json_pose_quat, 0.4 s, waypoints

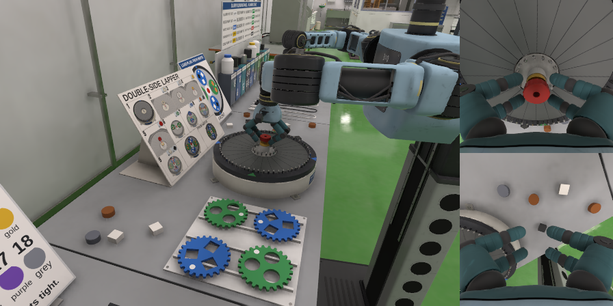R 342 -311 153, 0 0 -100, -72 -69 0, 26, tips 19 -21 109, 19 21 109, -19 21 109, -19 -21 109. L 403 -26 91, 0 0 -100, 96 -27 0, 33, tips 19 24 109, 19 -25 110, -19 -25 109, -19 25 110. Base. Camera 376 834 503, 14 -87 -47, -98 -17 3
{"right": {"position": [0.342, -0.311, 0.153], "rotation": [0.002, -0.919, 0.394, 0.001], "gripper": 0.026, "thumb": [0.019, -0.021, 0.109], "index": [0.019, 0.021, 0.109], "middle": [-0.019, 0.021, 0.109], "ring": [-0.019, -0.021, 0.109]}, "left": {"position": [0.403, -0.026, 0.091], "rotation": [0.000, -0.797, -0.604, -0.001], "gripper": 0.033, "thumb": [0.019, 0.024, 0.109], "index": [0.019, -0.025, 0.110], "middle": [-0.019, -0.025, 0.109], "ring": [-0.019, 0.025, 0.110]}, "base": [0.000, 0.000, 0.000]}

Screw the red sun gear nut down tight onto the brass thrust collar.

{"right": {"position": [0.342, -0.310, 0.153], "middle": [-0.019, 0.020, 0.109]}, "left": {"rotation": [0.001, -0.387, -0.922, -0.001], "gripper": 0.024, "thumb": [0.019, 0.019, 0.109], "index": [0.019, -0.021, 0.110], "middle": [-0.019, -0.020, 0.109], "ring": [-0.019, 0.021, 0.110]}}
